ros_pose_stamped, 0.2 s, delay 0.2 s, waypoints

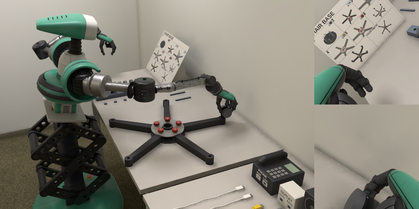R 747 -374 78, 4 1 -100, 99 -10 4, 37, tips 16 23 124, 22 71 125, 6 78 125, -10 43 56, -22 42 51. L 355 462 183, 0 1 -100, -97 25 0, 38, tips 15 -20 124, 24 -74 126, 6 -73 126, -10 -40 66, -22 -39 60. Base. Camera -142 -1744 954, 31 83 -46, 93 -37 -3
right_pose: {position: {x: 0.7472, y: -0.3738, z: 0.0783}, orientation: {x: 0.740, y: 0.673, z: 0.016, w: 0.011}}
right_gripper: {position: 0.0368}
right_thumb: {thumb_x: 0.0157, thumb_y: 0.0226, thumb_z: 0.1239}
right_index: {index_x: 0.0218, index_y: 0.0712, index_z: 0.1245}
right_middle: {middle_x: 0.0060, middle_y: 0.0776, middle_z: 0.1254}
right_ring: {ring_x: -0.0103, ring_y: 0.0426, ring_z: 0.0560}
right_little: {little_x: -0.0217, little_y: 0.0418, little_z: 0.0512}
left_pose: {position: {x: 0.3549, y: 0.4616, z: 0.1834}, orientation: {x: -0.612, y: 0.791, z: 0.002, w: 0.004}}
left_gripper: {position: 0.0383}
left_thumb: {thumb_x: 0.0153, thumb_y: -0.0201, thumb_z: 0.1244}
left_index: {index_x: 0.0239, index_y: -0.0737, index_z: 0.1258}
left_middle: {middle_x: 0.0058, middle_y: -0.0731, middle_z: 0.1257}
left_ring: {ring_x: -0.0100, ring_y: -0.0399, ring_z: 0.0657}
left_little: {little_x: -0.0215, little_y: -0.0388, little_z: 0.0600}
base: {forward: 0.0000, left: 0.0000, turn_left: 0.000}

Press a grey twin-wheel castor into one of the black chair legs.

right_pose: {position: {x: 0.7467, y: -0.3739, z: 0.0780}, orientation: {x: 0.740, y: 0.672, z: 0.017, w: 0.014}}
right_gripper: {position: 0.0632}
right_thumb: {thumb_x: 0.0150, thumb_y: 0.0070, thumb_z: 0.1238}
right_index: {index_x: 0.0231, index_y: 0.0881, index_z: 0.1248}
right_middle: {middle_x: 0.0058, middle_y: 0.0902, middle_z: 0.1253}
right_ring: {ring_x: -0.0103, ring_y: 0.0421, ring_z: 0.0595}
right_little: {little_x: -0.0212, little_y: 0.0398, little_z: 0.0537}
left_pose: {position: {x: 0.3538, y: 0.4618, z: 0.1833}, orientation: {x: -0.612, y: 0.791, z: 0.002, w: 0.004}}
left_gripper: {position: 0.0381}
left_thumb: {thumb_x: 0.0159, thumb_y: -0.0195, thumb_z: 0.1244}
left_index: {index_x: 0.0239, index_y: -0.0733, index_z: 0.1258}
left_ring: {ring_x: -0.0101, ring_y: -0.0400, ring_z: 0.0657}
left_little: {little_x: -0.0212, little_y: -0.0387, little_z: 0.0600}
base: {forward: 0.0001, left: 0.0007, turn_left: 0.000}
